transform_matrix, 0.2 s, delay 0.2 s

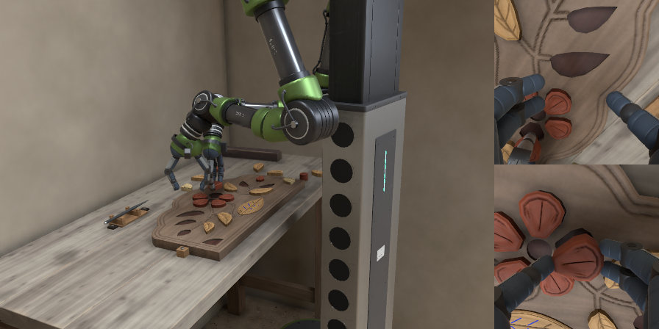R 338 109 60, 0 0 -100, 49 -87 1, 40, tips 0 -29 145, 12 29 147, -12 29 147. L 298 254 102, 1 0 -100, 73 68 0, 58, tips 0 37 145, 12 -38 146, -12 -37 146. Base. Camera -679 1157 560, 61 -73 -29, -77 -63 -3
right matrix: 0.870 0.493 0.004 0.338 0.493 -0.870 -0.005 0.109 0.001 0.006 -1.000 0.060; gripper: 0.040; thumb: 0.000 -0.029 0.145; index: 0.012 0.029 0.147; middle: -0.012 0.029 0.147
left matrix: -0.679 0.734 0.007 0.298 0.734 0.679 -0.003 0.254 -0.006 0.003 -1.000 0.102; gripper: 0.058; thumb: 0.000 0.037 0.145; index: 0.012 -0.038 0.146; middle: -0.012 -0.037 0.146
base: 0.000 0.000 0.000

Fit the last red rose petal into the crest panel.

right matrix: 0.867 0.499 -0.001 0.335 0.499 -0.867 -0.001 0.111 -0.001 0.000 -1.000 0.060; gripper: 0.026; thumb: 0.000 -0.020 0.143; index: 0.012 0.022 0.146; middle: -0.012 0.021 0.145
left matrix: -0.679 0.734 0.006 0.298 0.734 0.679 -0.002 0.254 -0.006 0.003 -1.000 0.102; index: 0.012 -0.037 0.146
